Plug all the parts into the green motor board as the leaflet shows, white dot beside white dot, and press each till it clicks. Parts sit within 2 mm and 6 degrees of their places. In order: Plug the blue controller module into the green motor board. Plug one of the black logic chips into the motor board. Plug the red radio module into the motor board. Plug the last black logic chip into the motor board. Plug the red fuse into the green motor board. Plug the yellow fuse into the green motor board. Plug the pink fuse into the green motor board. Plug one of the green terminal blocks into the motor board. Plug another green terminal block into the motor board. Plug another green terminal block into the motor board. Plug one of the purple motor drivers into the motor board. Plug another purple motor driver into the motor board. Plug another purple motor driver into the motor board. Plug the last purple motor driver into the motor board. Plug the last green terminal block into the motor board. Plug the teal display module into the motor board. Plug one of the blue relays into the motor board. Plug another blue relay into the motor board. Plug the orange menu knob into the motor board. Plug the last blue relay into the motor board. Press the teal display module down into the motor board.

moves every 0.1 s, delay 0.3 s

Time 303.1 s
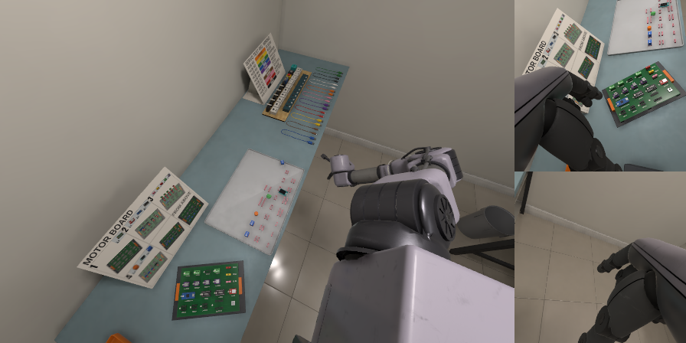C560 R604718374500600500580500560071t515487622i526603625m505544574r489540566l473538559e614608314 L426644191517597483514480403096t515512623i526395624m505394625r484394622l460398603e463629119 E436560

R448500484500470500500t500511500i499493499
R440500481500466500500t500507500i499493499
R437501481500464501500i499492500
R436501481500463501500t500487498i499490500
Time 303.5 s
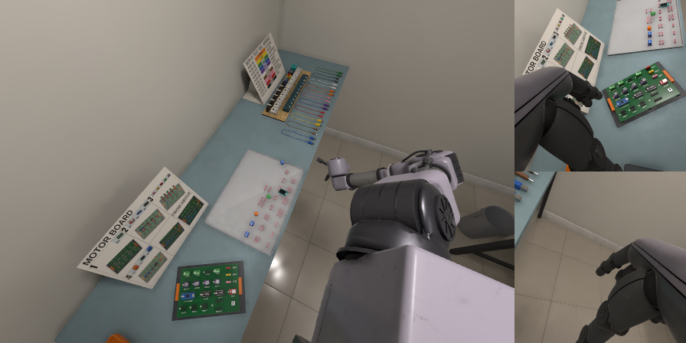C560 R595718371500600500568500573058t515496624i525595626m505544574r489540566l473538559e615610311 L426644191517597483514480403096t515512623i526395624m505394625r484394622l460398603e463629119 E436560

R435500480500462501500i499489500
R436500480500463501500i499489500
R436500481500463501500i499489500
R435500481500463501500t500510502i500494499m500500499
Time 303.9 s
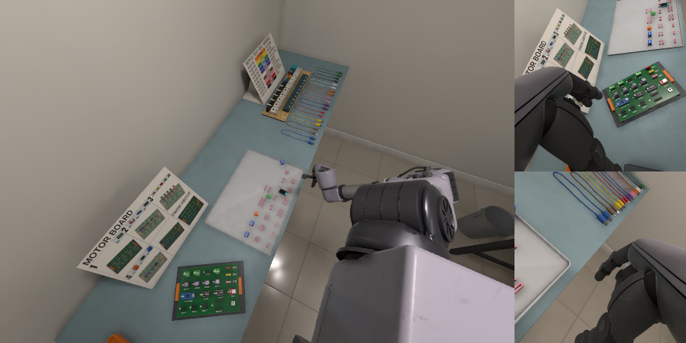C560 R569718363501600500523500597049t515501625i524585626m505544574r489540566l473538559e615618302 L426644191517597483514480403096t515512623i526395624m505394625r484394622l460398603e463629119 E436560

R435500480500462501500t500502500i500499500m500499500
R438500481499464501500t500504500i500499500m500499500
R443500483499467501500t500503499i500498501m500500501
R453499486500473501500t500508499
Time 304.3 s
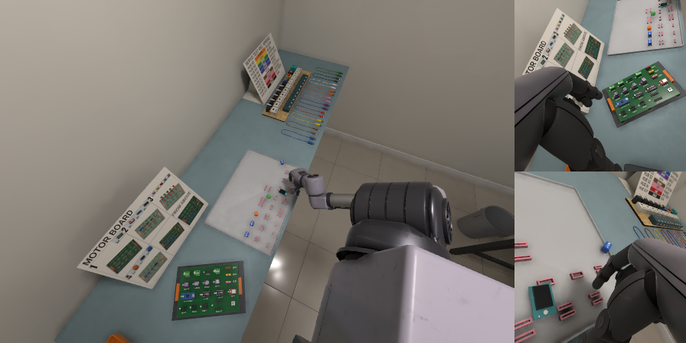C560 R546718356501600500476500597052t515491624i523573626m505544574r489540566l473538559e609628295 L426644191517597483514480403096t515512623i526395624m505394625r484394622l460398603e463629119 E436560

R470499491500483501500t500510500i500499500
R487500496499492501500t500511500
R496500499499497500500t500511500
Rt500511500
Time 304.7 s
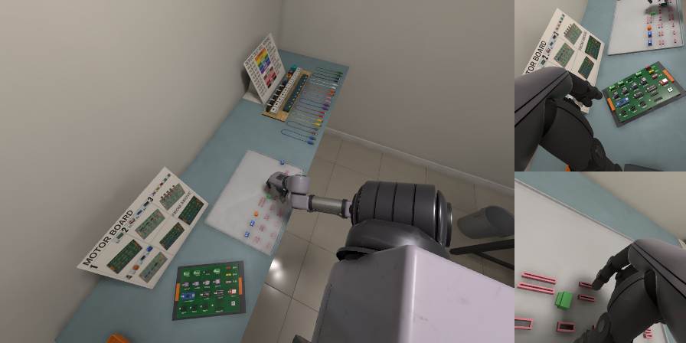C560 R520718349501600500432500573044t515499625i523571626m505543574r489540566l473538559e599639291 L426644191517597483514480403096t515512623i526395624m505394625r484394622l460398603e463629119 E436560

Rt500511500
Rt500505500i500494499m500500499
Rt501516497i499481495m500500497r500500498l500500498
Rt500501500i500501500m500500499r500500501l500500501
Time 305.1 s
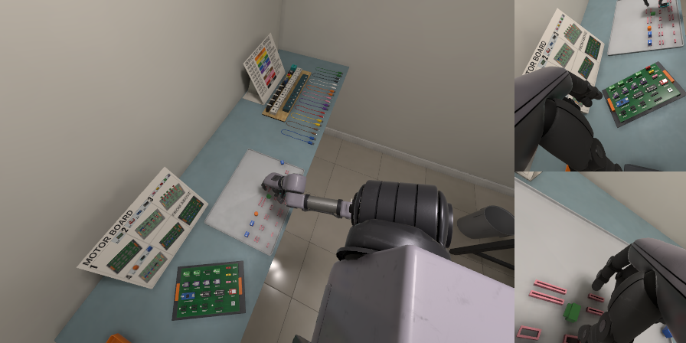C560 R515718347501600500424500565030t515512624i523571626m505543575r489540566l473538559e597640291 L426644191517597483514480403096t515512623i526395624m505394625r484394622l460398603e463629119 E436560

R500500499t499500500i501505501m500500501r500500501l500500501
Rt499496501i501512502
Rm500500501
hold
